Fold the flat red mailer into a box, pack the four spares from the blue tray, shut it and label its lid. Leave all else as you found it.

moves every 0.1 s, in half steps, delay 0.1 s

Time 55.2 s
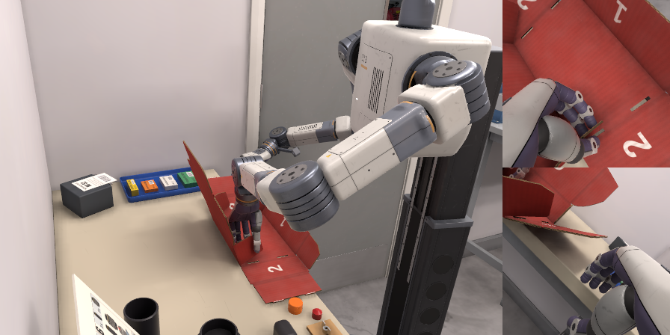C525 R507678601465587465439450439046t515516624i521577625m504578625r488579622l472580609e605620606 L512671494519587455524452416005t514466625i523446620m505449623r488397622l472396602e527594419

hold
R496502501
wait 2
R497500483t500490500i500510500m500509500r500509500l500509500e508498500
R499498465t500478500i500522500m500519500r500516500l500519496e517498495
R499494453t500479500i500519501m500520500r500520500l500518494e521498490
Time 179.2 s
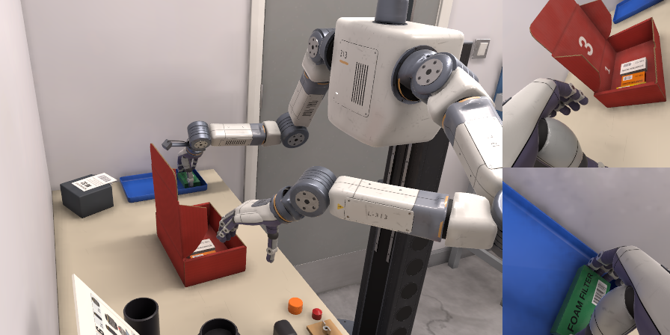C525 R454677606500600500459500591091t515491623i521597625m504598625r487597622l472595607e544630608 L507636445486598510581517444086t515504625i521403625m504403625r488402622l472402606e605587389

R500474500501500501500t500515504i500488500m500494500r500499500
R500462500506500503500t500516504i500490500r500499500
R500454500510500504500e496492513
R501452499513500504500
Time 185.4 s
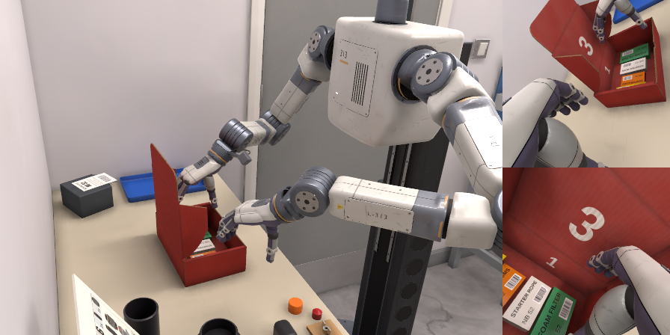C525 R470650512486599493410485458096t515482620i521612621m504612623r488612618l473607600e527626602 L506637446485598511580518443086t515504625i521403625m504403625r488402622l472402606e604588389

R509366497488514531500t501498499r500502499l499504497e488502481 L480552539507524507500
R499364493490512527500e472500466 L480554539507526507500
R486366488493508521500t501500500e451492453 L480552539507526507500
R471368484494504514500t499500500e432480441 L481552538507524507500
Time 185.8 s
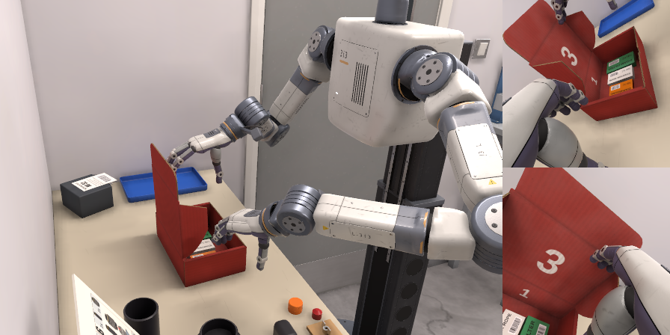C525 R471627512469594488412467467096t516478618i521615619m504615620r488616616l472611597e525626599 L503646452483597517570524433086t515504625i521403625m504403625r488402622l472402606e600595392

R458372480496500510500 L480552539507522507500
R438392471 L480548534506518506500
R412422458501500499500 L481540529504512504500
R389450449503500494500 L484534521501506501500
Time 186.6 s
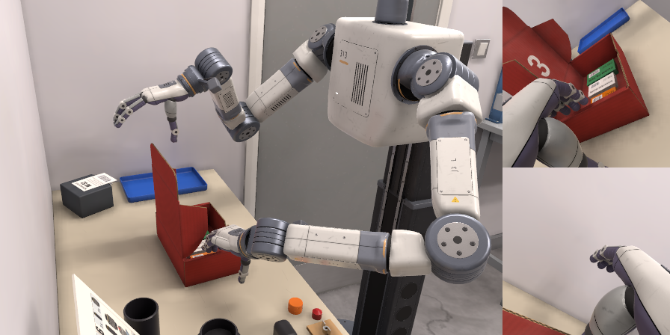C525 R442596497466593488412464468096t515478618i521615619m504615620r488616616l472611597e499612573 L496662464482595525556531423086t515504625i521403625m504403625r488402622l472402606e590608402

R438542485503500492500 L501514499
R467562509503500494500 L501514496
R485572525501500496500 L504518496500500500500
R511558534500502497500 L501520496m499502501
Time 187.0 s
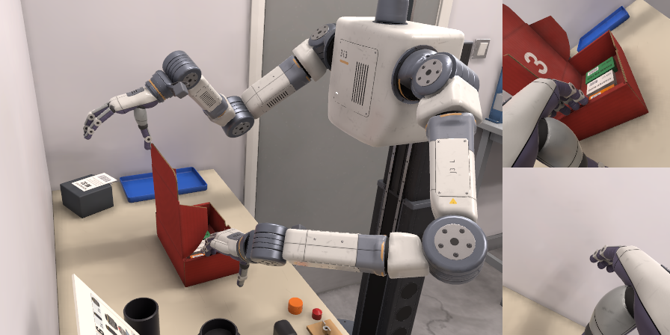C525 R429603494473596490410471467096t515478618i521615619m504615620r488616616l472611597e496609570 L496664464481595526556532423088t515504625i521402625m505401624r488402622l472402606e590609403

R546528539
R576504541499502501500 Li499502501m499504502
R587500544500504503500 Li499503501m499505502
R587510544500504503500t500500499
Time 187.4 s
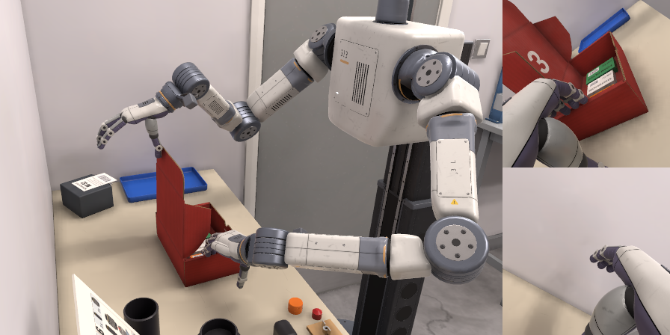C525 R438608501473596490410471468096t515479619i521615619m504615620r488616616l472611597e503616579 L496665463480594527555534424089t515504625i521401625m505399624r488402622l472402606e591610403

R584520544500504503500e543532553 Lm499506502
R581532541e549530556 Li500504501m499507502
R580540539500502500500t501497498e553528557
R576548538500500500500t499496498 Lm498507502
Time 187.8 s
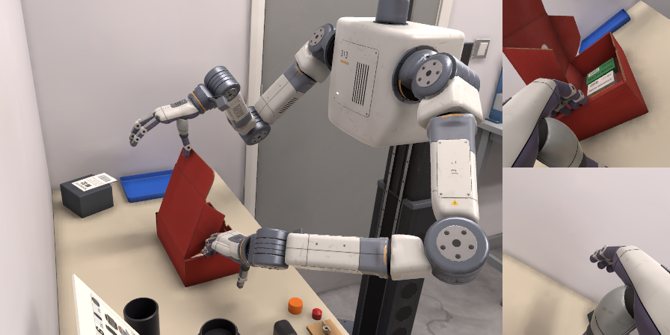C525 R453611509470595490410468471096t516481619i521615619m504615620r488616616l472611597e510620587 L496664463480594528555534424088t515504625i521402625m504400625r488402622l472402606e591610403

R573556535500500500500 Lm498508502
R569564531500498500500t495497498
R563570528500498500500t499496498 Li500503500
R556576523500494503500t496497498 Li500503500
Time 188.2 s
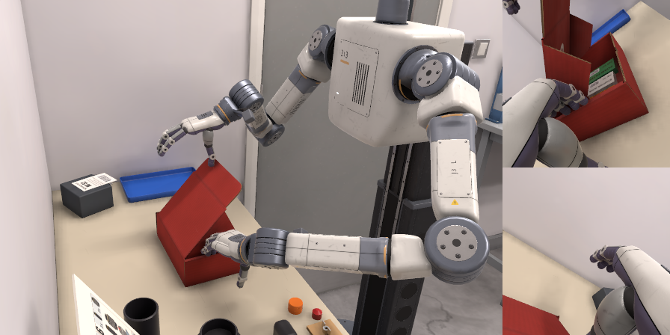C525 R468621516469595490410468471096t515480618i521615619m504615620r488616616l472611597e522625598 L496664464479594528555534424088t515504625i521402626m504401625r488402622l472402606e591610403

R552582519500490503500t498497498 Lm499509501
R548588515500486503500t502497498e561488572
R541592511499482501500t506497499
R532596508497480503500t504497499 Lm499509501
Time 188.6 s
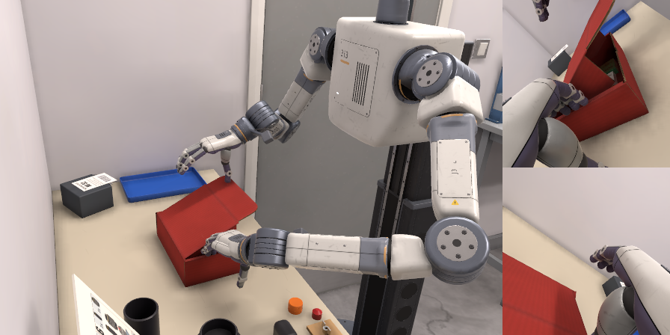C525 R478636520468594488413465466096t513479616i521615619m504615620r488616616l472611597e536626611 L496664464479594528555535424087t515504625i521404625m504401625r488402622l472402606e591610403

R525598503497482503500t502498499
R517580500499486504500t499499499 Li500501500m499509501
R507546499t497499499 Lm499509501
Rt502499499
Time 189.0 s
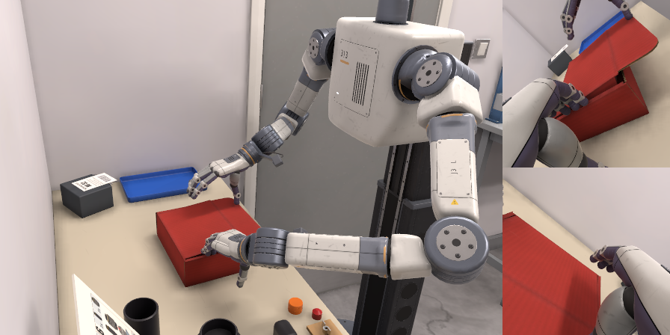C525 R484653521468593483418463456096t516477616i521615619m504615620r488616616l472611597e544623620 L496664464479594528555534424086t515504625i521404625m504402625r488402622l472402606e591610403

R496502499t502499499
Li500500501m499510502
hold
Rt499498499
R494502497t497498499 L501518496
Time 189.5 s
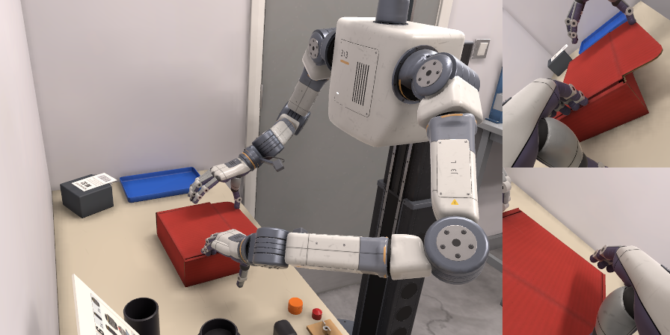C525 R485655521467593482419463455096t517479616i521615619m504615620r488616616l472611597e545623620 L496664464479594528555534424087t515504625i521403626m504402625r488402622l472402606e591610403

R493502496t501498499 Li500500499m499511501
hold
hold
Rt499500500
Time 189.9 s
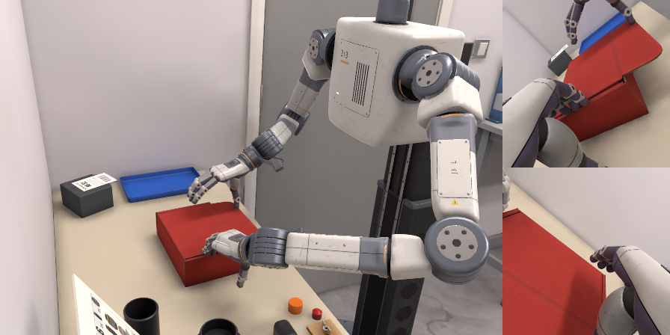C525 R484655521467593482418463455096t515477615i521615619m504615620r488616616l472611597e545623620 L496664464479594528555534424087t515504625i521403625m504402625r488402622l472402606e591610403

Rt503499500 Lm499511501
Rt502500500
Rt503500500 L500500497
L499474501m499512501
L469458505486500488500m500511500
R499500499t500500499 L431452509478498483500m501500500
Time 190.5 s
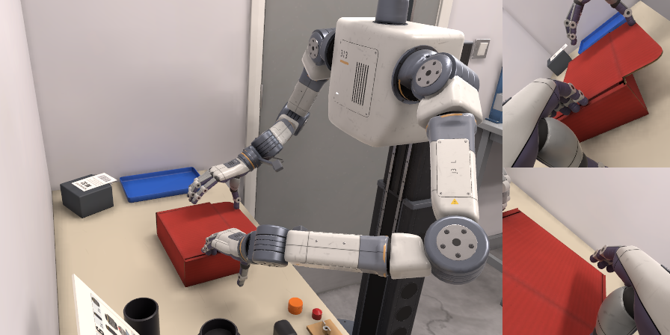C525 R484655520468593482418463455096t517477615i521615619m504615620r488616616l472611597e545623620 L496662464481595526555532423082t515504625i521403625m503411626r488402622l472402606e588608402

Rt499500500 L395458515468498475500m501492499
Rt497500500 L379470522464496471500m501491499e338466546
Rt503500500 L383480535465496470500
Rt501500500 L397490549469496471500
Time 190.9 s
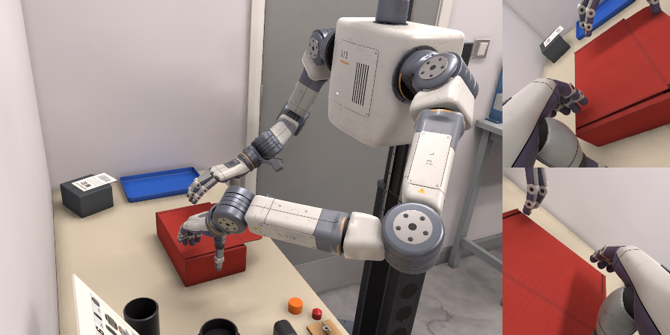C525 R484655520467593482418463456096t516477615i521615619m504615620r488616616l472611597e545623619 L480655466495599509559510420085t515504625i521403625m504405625r488402622l472402606e568604406

L423504555476498476500m500499500
Rt497501500 L443520550481498480500
Rt502500500 L470536532489498489500
Rt502500500 L488542517
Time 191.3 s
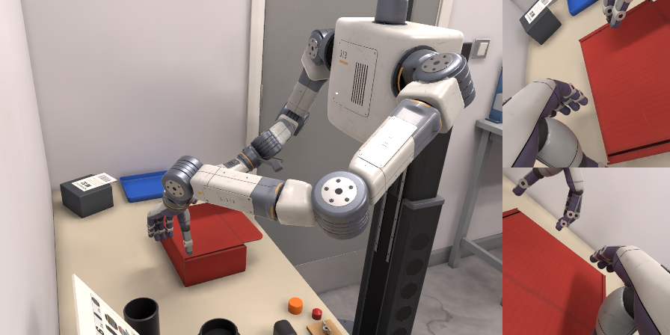C525 R484655520467593482418463456096t516477616i521615619m504615620r488616616l472611597e545623619 L464655474513599492560486421086t515504625i521403625m504403625r488402622l472402606e543598422

Rt499500500 L504542507500500500500
Rt502500500 L507538504
R500514500t502500500 L507526504
R497532500t502500500 L504518501
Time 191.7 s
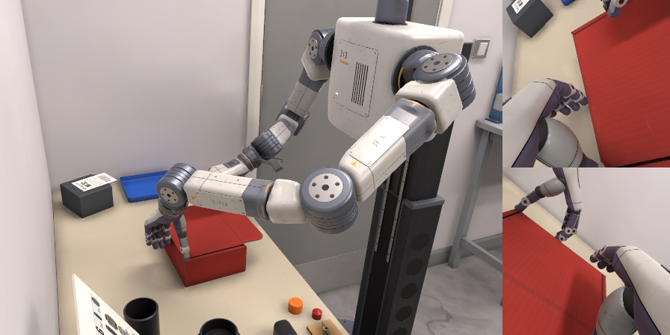C525 R484655520467593482418463455096t516477616i521615619m504615620r488616616l472611597e545623620 L463663477515598490560483422088t515505624i521403625m504403625r488402622l472402606e541600427

R494546497497500503500t500501500 Lt501497500
R493548496494500508500t498500500e523508495 Lt502495501
R494548497493500513500t497500500 Lt503494501
R496546499494500514500t502499500 Lt503493501
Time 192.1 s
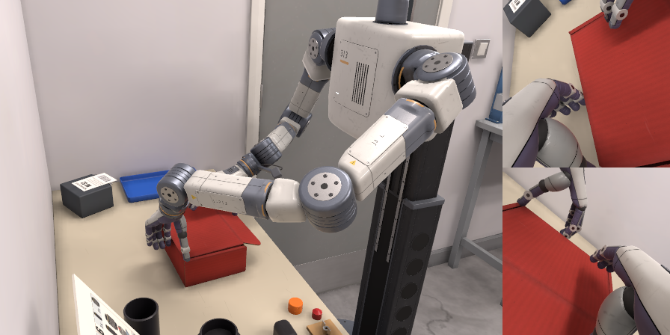C525 R483662520465591480420460456096t516478616i521615619m504615620r488616616l472611597e548625619 L463663477515598489560482422090t513507623i521403625m504403625r488402622l472402606e541600428

R493542498494500514500t502500500
R493540498493500513500t501500500 Lt504493502
R493530498494500511500t499501500 Lt504493502
Rt501500501
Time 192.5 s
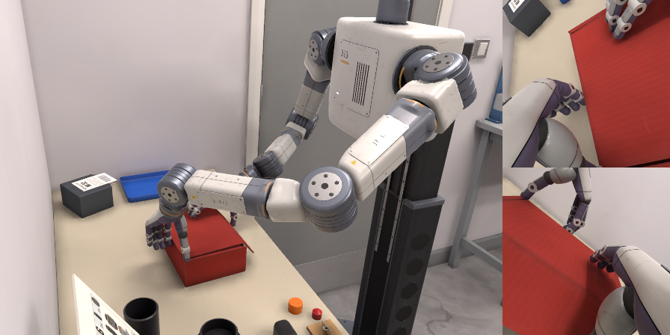C525 R482668520459588477423453458096t518478616i521615619m504615620r488616616l472611597e553626617 L463663477515598488560482422088t513506623i521403625m504403625r488402622l472402606e541600428

R490504496t499502502i500496501m501496501r500494504l500495503 Lt504492502i501499500
R483498491499500501500t498504503i500495503 Lt504491502
R475490488i500495502 Lt505491502
R472480485t501504502r500498501 Li501500501
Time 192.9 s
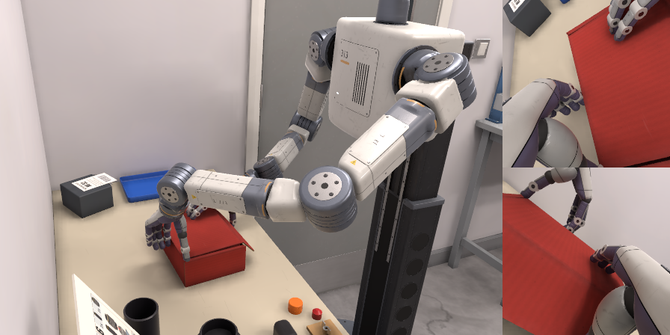C525 R481669519456586476425449458096t516478617i521614619m503616620r488613619l473605601e556627616 L463663477515598488560482422088t514506624i520403625m504403625r488402622l472402606e541600428

R471470484501500496500t504504501m500498501r500498501 Lt504491502
R471460484503500492500t505503501i500499500 Lt503490502
R475452485504500490500r500497501 Li503500500
R479444490504500493500t499496498i500504498m500502499r500501499l499507496e446488502 Li504501500
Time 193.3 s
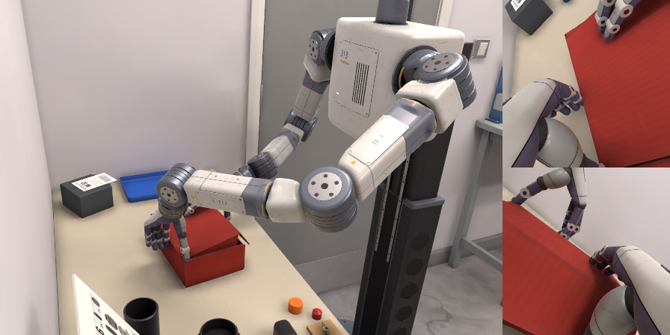C525 R477664517457587476424451458096t516480618i521611620m504613621r488611620l473604603e550627615 L462663476515598489561482423089t516506624i519402626m504403625r488402622l472402606e541600428

R480446488t498498500i500504499r500506496l499508495e455490499 Lt502489502i504501500
R473452487t501499500l500506496 Lt502488502i504501500
R465464484499500501500t499502501m500501500l500504497 Li504501500
R456474481499500504500t500503501l500502498 Lt502487501
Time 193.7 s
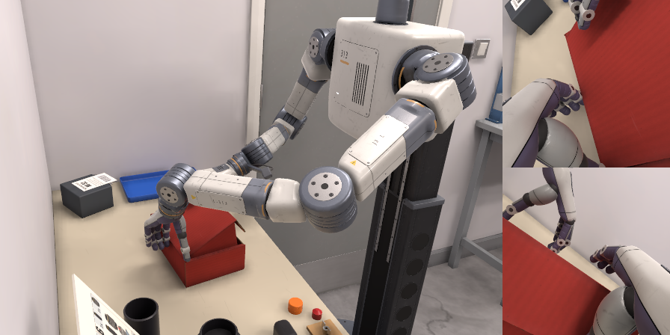C525 R474655515460589478422454457096t515476617i521615619m504615620r488615617l472610598e541625615 L462663476515598488561482423089t516506624i520402625m504403625r488402622l472402606e541600428

R452484479496502507500t502502501
R452490479496502510500t501501501 Lt501486502
R462496484496500507500t499501500l499503498 Li503502501
Lt501486502
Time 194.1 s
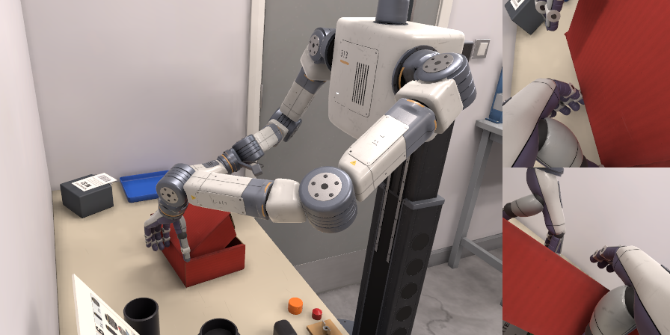C525 R465651511456586476424450458096t517477617i521615619m504616620r488616616l473610598e536626610 L462663476515598488561482423089t516506624i521402625m504403625r488402622l472402606e541600428

Rt499503501 Lt501485502
Lt500485502i503503501
Li503504501
R503502503501500499500t500501500
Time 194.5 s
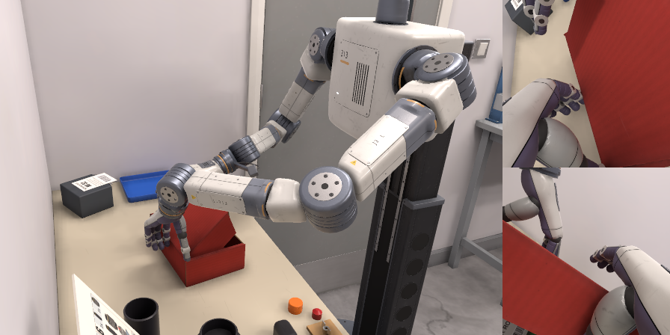C525 R464650510455586475425449458096t515479618i521615619m504616620r488616616l472613596e536626610 L462663476515598489561482423089t516505624i521401625m504403625r488402622l472402606e541600428

R518498516506494492500 Lt499485502
R535494527509490486500 Lt499484502i503505501
R545486535509488483500e481458555
R550480535507492485500e486460552
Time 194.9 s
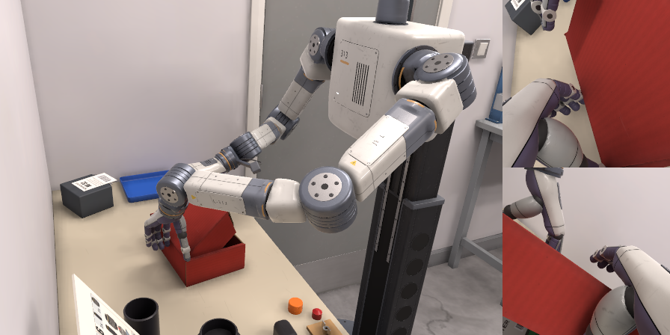C525 R468650514461589476424455454096t516480618i521615619m504616620r488616616l472613596e534622616 L462663477515598489561482423088t516505624i521401625m504403625r488402622l472402606e541600428

R552470533506494489500t500499500 Lt498484502
R548460529506498492500t501499500 Lt498483502i503505501
R532448519506500494500t500499500
R513440507506500494500t499500500 Li501504500
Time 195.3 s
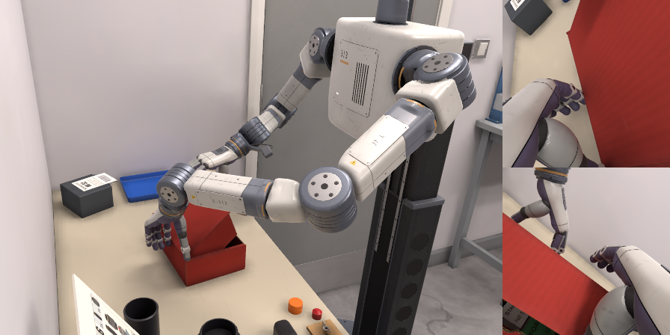C525 R477644519468592478423461450096t516479618i521615619m504616620r488616616l472613596e533617623 L463663477515598489561482423087t516505624i523403626m504403625r488402622l472402606e541600428

R494440497504500493500 Li500504500
R487446493
R489468494 Lt499483502
R494488497 Li500502501
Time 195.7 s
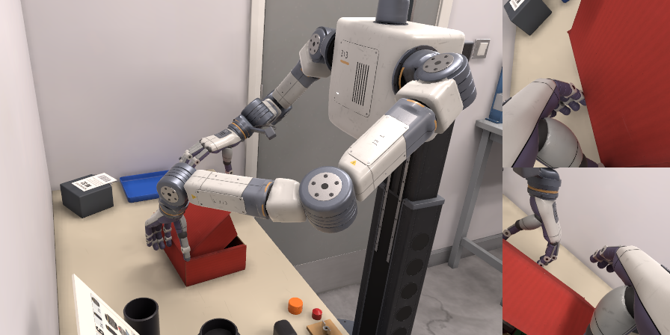C525 R478632520471594481421465449096t515479618i521615619m504616620r488616616l472613596e527615621 L463663477515598488561481423086t515504624i523405625m504403625r488402622l472402606e541600428

Li499501501
hold
Lt499484502i500501500
hold
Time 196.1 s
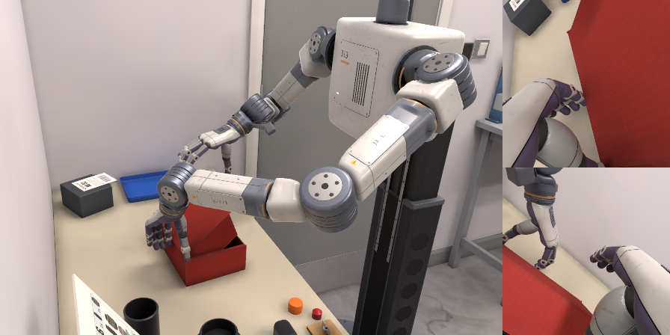C525 R478631520471594481421465449096t515479618i521615619m504616620r488616616l472613596e527615621 L463663477515598488561481423085t515504625i521405626m504403625r488402622l472402606e541600428

R497502500 Li500500499
R499504501 Li500499500
Lt499484501
R497502500 Li500499500
Li500499500
hold
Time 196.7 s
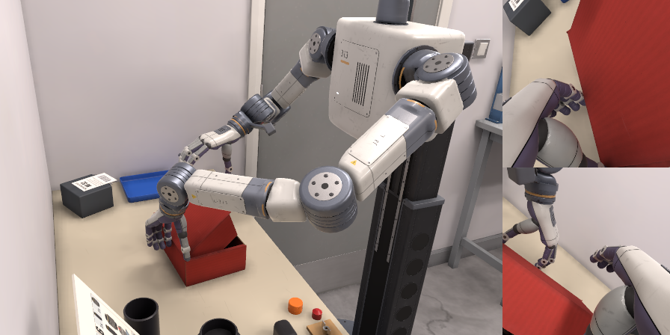C525 R478631520471594481421465449096t515479618i521615619m504616620r488616616l472613596e527615622 L463663477515598488560481423085t515503624i521404626m504403625r488402622l472402606e541600428

Li500499500
Re507506496
Re524522488
Re540536478
Re543538475
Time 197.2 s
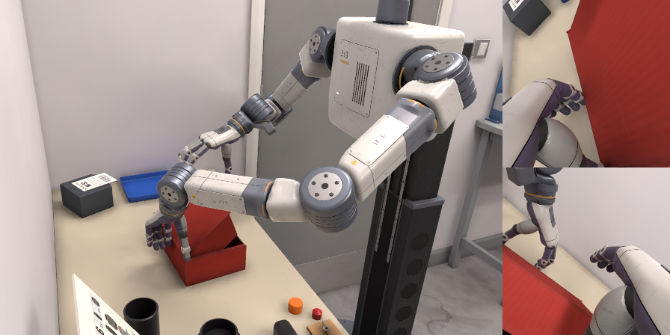C525 R478631520471594481421465449096t515479618i521615619m504616620r488616616l472613596e529616621 L463663477515598488560481423086t515503624i521403626m504403625r488402622l472402606e541600428

hold
hold
Lt499485501
hold
Lt499485502
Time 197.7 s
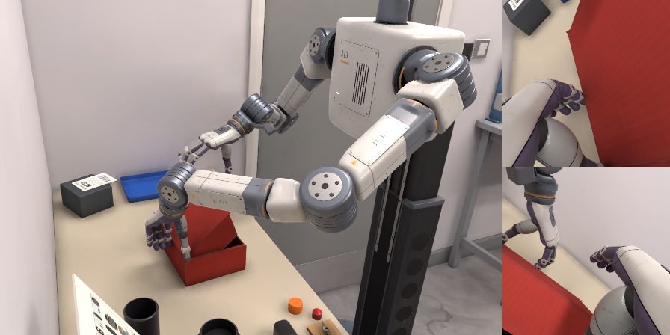C525 R478631520471594481421465449096t515479618i521615619m504616620r488616616l472613596e534621618 L463663477515598488560481423086t515503624i521403626m504403625r488402622l472402606e541600428

Li501500499
R487504493 Lt500485502
R472510480499504501500
R462520473496506504500
R468530478497506506500
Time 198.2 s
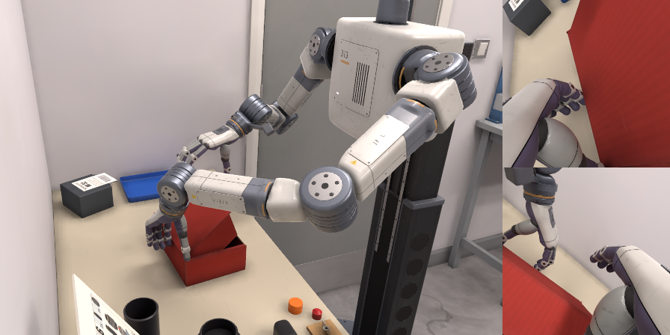C525 R476632519470594481421465450096t515479618i521615619m504616620r488616616l472613596e533622616 L463663477515598488560481423086t515504624i521403625m504403625r488402622l472402606e541600428

R476536487496504507500 Li500499501
R483540491494500508500
R485542493494500508500
R485542493496500510500 Lt500486502
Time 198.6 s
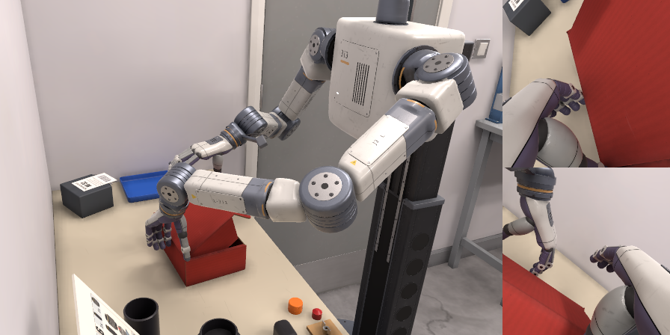C525 R472638515466592479421460453096t515479618i521615619m504616620r488616616l472613596e536625612 L463663477515598488560481423086t515503625i521402625m504403625r488402622l472402606e541600428

R485540493496500510500
R485538493494500508500 Li501501500
R486530494494500506500
R490518496496500504500
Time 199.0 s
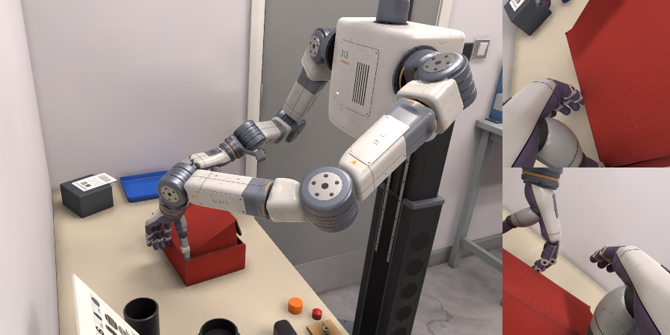C525 R469645514461589476424454454096t514478617i521615619m504616620r488616616l472613596e541627612 L463663477515598488561481423086t515503625i520402625m504403625r488402622l472402606e541600428

R494514497t502501501 Lt499486501i502501500
R500520500497502503500t503501501
R504530501497502503500
R506534503 Lt499487501i503502500
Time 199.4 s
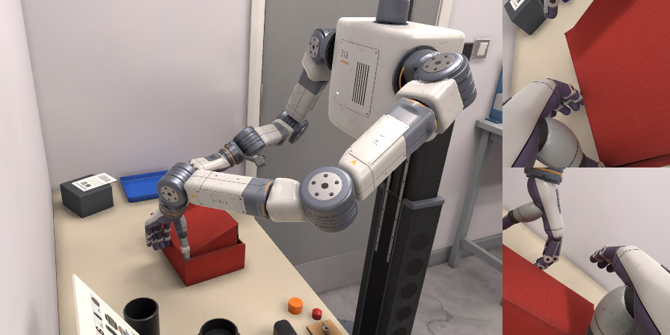C525 R469648514459588475425452454096t513477617i521615619m504616620r488616616l472613596e543628612 L463663477515598488561481423086t515503625i520402625m504403625r488402622l472402606e541600428

R504528501t504503501
R499516499499500501500
Rt504503501 Li503501501
Rt504503501 Lt499488501
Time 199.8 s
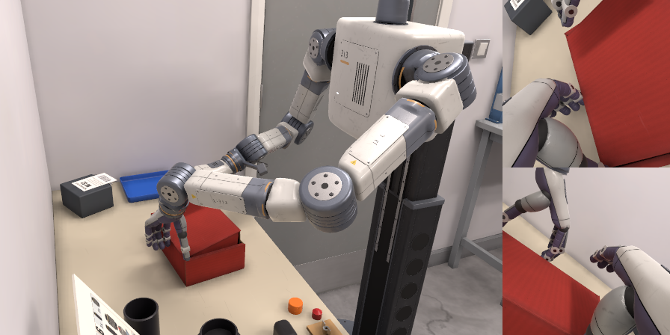C525 R471653515458587475425451455096t515478617i521615619m504616620r488616616l472613596e547628612 L463663477515598488561481423085t515503624i520403625m504403625r488402622l472402606e541600428

hold
R499500499t504503501 Lt498488501
R511498506503498494500
R531496512507498487500t504503501
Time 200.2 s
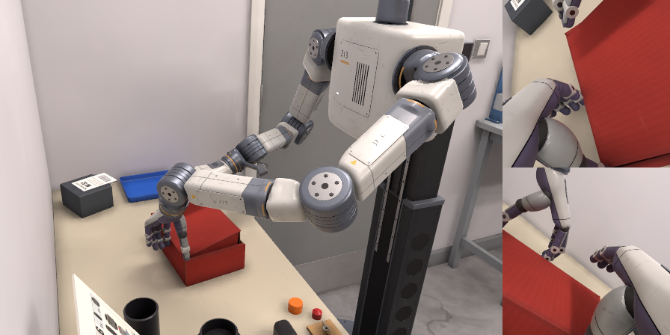C525 R471653515458587475426451454096t515479618i521615619m504616620r488616616l472613596e547628612 L463663477515598488561482423086t516503624i521402625m504403625r488402622l472402606e541600428

R554498504515500475500t502502501 Li503502500
R568504493517506469500t498499500 Lt498489502
R564512488516506471500t497498499
R550522497512504480500t497498499
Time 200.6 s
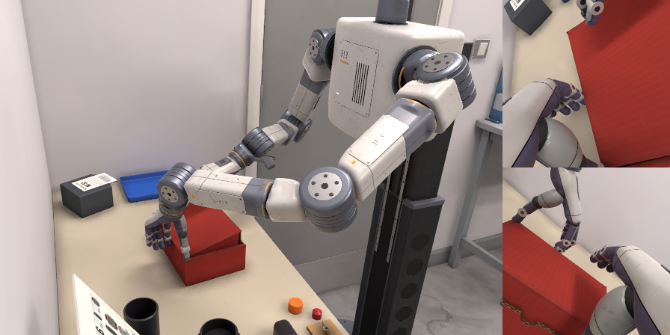C525 R480653516470594482420465452096t518481618i521615619m504616620r488616616l472613596e546628613 L463663477515598488561481423086t515503624i522403625m504403625r488402622l472402606e541600428

R535528505507502487500 Li500501500
R525532512504502493500e515496510
R521532513503500494500 Li500500501
R520532512 Li500500501
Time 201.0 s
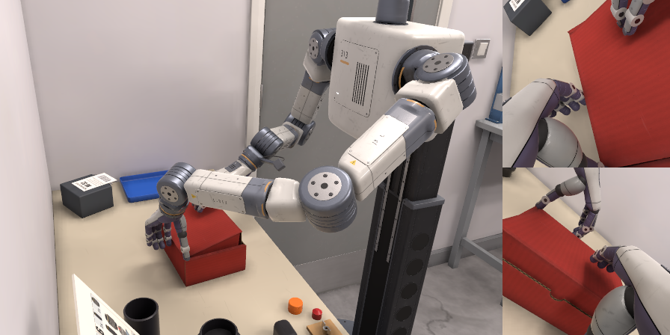C525 R489658517480597488416476452096t515479618i521615619m504616620r488616616l472613596e549629612 L463663477515598488561481423085t515503625i522404625m504403625r488402622l472402606e540600428

R517532509501500496500
R514534509501500496500 L503516497t499489501i499500500
R508534506i500499500m500498501
R504530504 Li499499499
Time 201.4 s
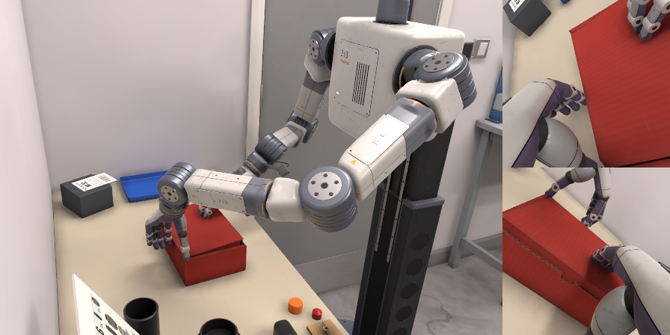C525 R493663519482598489415478451096t515479618i521616619m504617619r488616616l472613596e552628614 L463663477515598488560481423085t514503625i522404626m504403625r488402622l472402606e540600428

R500520500501500499500m500497501 Lt500491501
Rm501496501
Rm501494502
Rm501493502 Lt501492501
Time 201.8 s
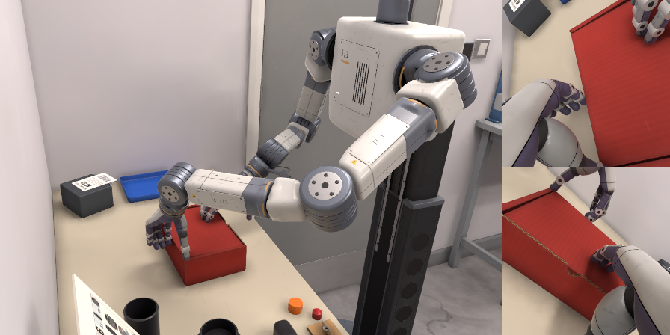C525 R494666520481597489416478451096t515479618i521616618m504619619r488616616l472613596e554628614 L463663477515598488560482422084t514502625i521403625m504403625r488402622l472402606e541600428

Ri500499501m501493503
R497494500t500509505i500489506m500485507r500488505l500490507 L500512497t501487500i500513500m500512500r500512500l500510503
R497466500t500511506i500488507m500486507 L499502496t501488500
R484442504501504499500i500486505m500485505r500489504l500489507 L496492496t501495500i500512500m500512500r500511500l500509502
R459428512499508504500t500509502i500488502m500488501r500490501l500491505 L494482497t500494501i500501500m499500500
